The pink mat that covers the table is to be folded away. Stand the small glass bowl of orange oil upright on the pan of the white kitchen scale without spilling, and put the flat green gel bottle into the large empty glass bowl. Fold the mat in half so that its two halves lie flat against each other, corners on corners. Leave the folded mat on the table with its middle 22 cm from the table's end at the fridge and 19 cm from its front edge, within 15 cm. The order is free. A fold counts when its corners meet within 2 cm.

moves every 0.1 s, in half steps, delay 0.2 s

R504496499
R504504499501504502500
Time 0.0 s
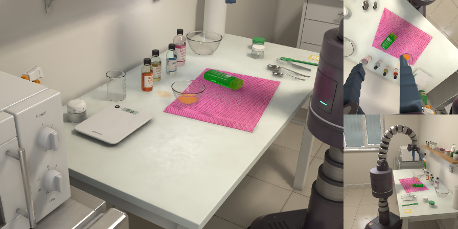C529 R554603633501600500521500402116e604494623

R504516501501510504496
R505532505502518506500
R506548509502524508494
R507556513503530512500
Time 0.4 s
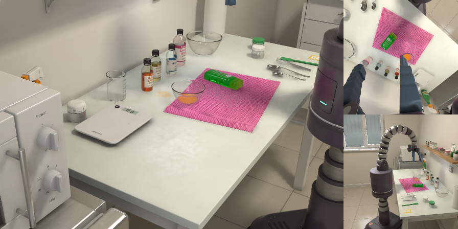C529 R554606633499600500516500401112e604494623

R510562514504534514497
R510564514504536515500
R509562512504534514496
R507562513504534514500
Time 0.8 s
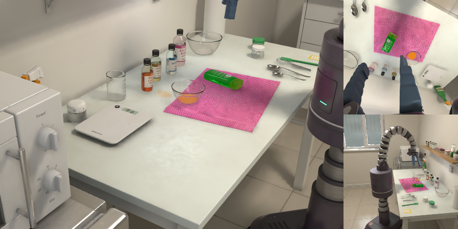C529 R555619636492600503493502400105e604499624

R509564512504534514497
R508564514504536515500
R508566514506536515495
R505574517506536515500
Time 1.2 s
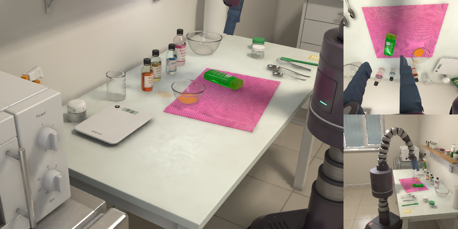C529 R557634639485598508468503405098e600505622

R505584517504534514496
R499592521503530512500
R491594523505524511497
R490590519504518509500
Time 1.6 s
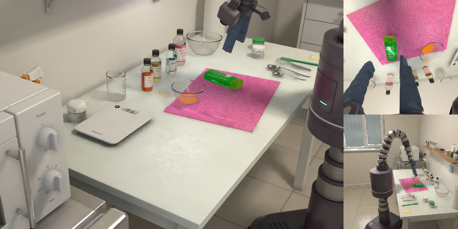C529 R557652643479596516444501417089e591517620

R491572515502510506500
R496542509
R499516502
R501500498502500501500
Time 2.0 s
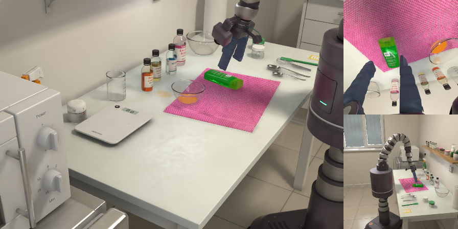C529 R555671648477595519434500424086e578537623

R501496498
hold
R499510502
R496528507
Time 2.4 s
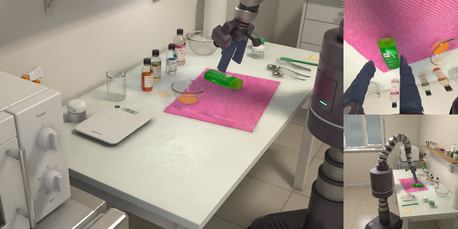C529 R554671648477595520434500424086e578537622

R490546511500502500500
R487558514
R487556512501502502500
R490542511501502504484
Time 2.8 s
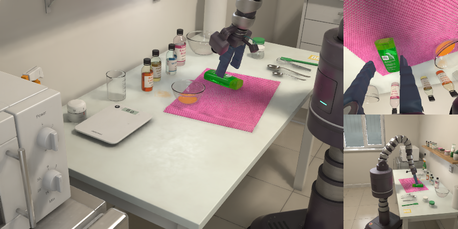C529 R553681650478595520434501425086e572547625

R500524506
R506506507501500502472
R508498506e507498519
R508496506
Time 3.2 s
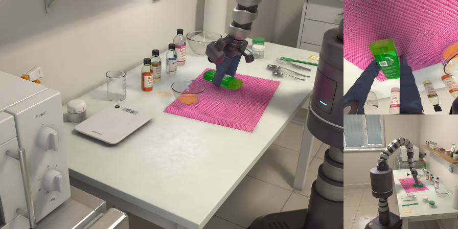C529 R551688652477595521433500426065e569553627

R507496504
hold
R502496499500500500490
hold
